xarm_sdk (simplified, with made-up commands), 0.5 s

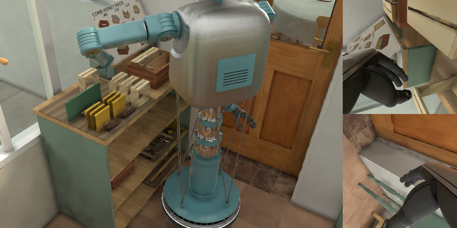R 60 -292 609, -85 -6 -52, 23 -93 -27, 96, tips 15 -12 123, 21 106 124, 4 106 125. L 449 441 942, 66 44 -62, -59 80 -7, 16, tips 15 -31 124, 24 -63 126, 7 -62 125. Base. Camera -1209 752 1822, 74 -33 -58, -39 -92 3
right.set_servo_cartesian([60.0, -291.7, 608.6, -152.4, 54.0, 36.9])
right.set_gripper_position(850)
right.move_thumb(15.0, -12.0, 123.1)
right.move_index(21.2, 105.7, 124.2)
right.move_middle(4.1, 106.3, 125.3)
left.set_servo_cartesian([449.3, 441.2, 942.1, -173.7, 51.7, -138.4])
left.set_gripper_position(142)
left.move_thumb(14.9, -31.4, 124.2)
left.move_index(24.0, -62.7, 125.8)
left.move_middle(6.7, -62.2, 125.1)
base.move(0.0, 0.0, 0.0)

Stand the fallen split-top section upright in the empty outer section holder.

right.set_servo_cartesian([60.1, -291.8, 608.6, -152.4, 54.0, 36.9])
left.set_servo_cartesian([450.5, 453.1, 945.5, -166.9, 42.0, -118.0])
left.set_gripper_position(482)
left.move_thumb(14.8, -12.4, 124.2)
left.move_index(24.0, -81.7, 125.1)
left.move_middle(6.7, -81.4, 125.1)
base.move(0.0, 0.1, 0.0)
